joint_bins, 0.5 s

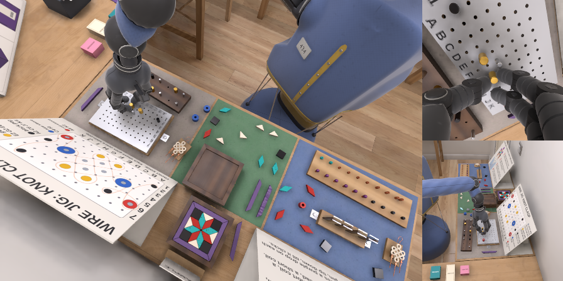R joints 136 24 -123 106 -72 23 162, 774 -138 51, 21 -14 -97, 98 5 21, 2, tips 0 -13 177, 15 14 179, -15 8 177. Torso joints 325. Base. Camera 757 255 634, -22 -26 -94, -86 50 6

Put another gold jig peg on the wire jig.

134 130 127 129 128 132 121 27 128 121 128 128 133 128 128 135 129 128 128 128 128
